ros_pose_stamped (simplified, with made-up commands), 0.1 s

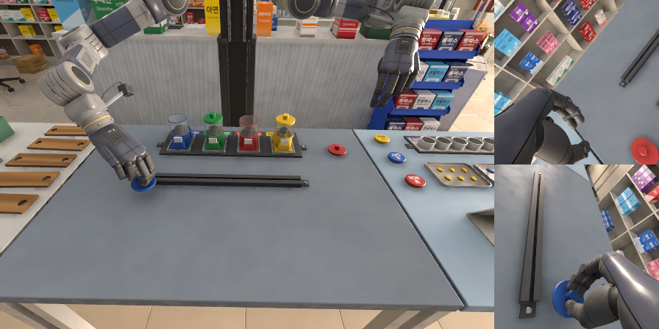R 576 -212 62, 1 0 -100, 51 86 0, 9, tips 15 35 124, 24 59 125, 6 58 124, -10 41 58, -21 40 52. L 426 373 203, 0 0 -100, -93 36 0, 25, tips 15 -27 124, 23 -67 125, 7 -67 125, -10 -40 66, -21 -39 60. Base. Camera 982 36 445, -77 1 -64, 0 100 2
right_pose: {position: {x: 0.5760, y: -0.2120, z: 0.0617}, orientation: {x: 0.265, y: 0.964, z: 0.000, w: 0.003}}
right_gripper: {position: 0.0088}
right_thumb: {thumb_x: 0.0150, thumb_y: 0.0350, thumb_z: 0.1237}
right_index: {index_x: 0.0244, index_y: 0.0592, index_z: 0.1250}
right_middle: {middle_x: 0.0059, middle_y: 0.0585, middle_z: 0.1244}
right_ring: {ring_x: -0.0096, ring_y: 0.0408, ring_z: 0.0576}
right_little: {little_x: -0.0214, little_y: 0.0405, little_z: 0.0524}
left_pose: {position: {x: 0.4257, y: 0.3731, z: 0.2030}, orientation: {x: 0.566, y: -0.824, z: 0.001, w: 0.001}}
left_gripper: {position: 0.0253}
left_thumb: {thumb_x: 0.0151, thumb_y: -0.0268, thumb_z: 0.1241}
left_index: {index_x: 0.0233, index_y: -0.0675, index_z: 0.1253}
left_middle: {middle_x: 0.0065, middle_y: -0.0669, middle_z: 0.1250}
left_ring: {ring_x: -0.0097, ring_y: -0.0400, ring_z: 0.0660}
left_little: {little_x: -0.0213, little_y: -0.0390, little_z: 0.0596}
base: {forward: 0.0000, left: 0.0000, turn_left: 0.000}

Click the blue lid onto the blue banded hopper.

right_pose: {position: {x: 0.5338, y: -0.2044, z: 0.0893}, orientation: {x: 0.265, y: 0.964, z: -0.001, w: -0.002}}
right_gripper: {position: 0.0000}
right_thumb: {thumb_x: 0.0173, thumb_y: 0.0539, thumb_z: 0.1167}
right_index: {index_x: 0.0221, index_y: 0.0487, index_z: 0.1212}
right_middle: {middle_x: 0.0062, middle_y: 0.0508, middle_z: 0.1204}
right_ring: {ring_x: -0.0096, ring_y: 0.0416, ring_z: 0.0559}
right_little: {little_x: -0.0212, little_y: 0.0409, little_z: 0.0516}
left_pose: {position: {x: 0.4253, y: 0.3731, z: 0.2031}, orientation: {x: 0.566, y: -0.824, z: 0.001, w: 0.000}}
left_thumb: {thumb_x: 0.0152, thumb_y: -0.0267, thumb_z: 0.1241}
left_index: {index_x: 0.0233, index_y: -0.0673, index_z: 0.1253}
left_middle: {middle_x: 0.0066, middle_y: -0.0669, middle_z: 0.1250}
left_ring: {ring_x: -0.0097, ring_y: -0.0399, ring_z: 0.0660}
left_little: {little_x: -0.0208, little_y: -0.0394, little_z: 0.0591}
base: {forward: 0.0001, left: -0.0001, turn_left: 0.000}
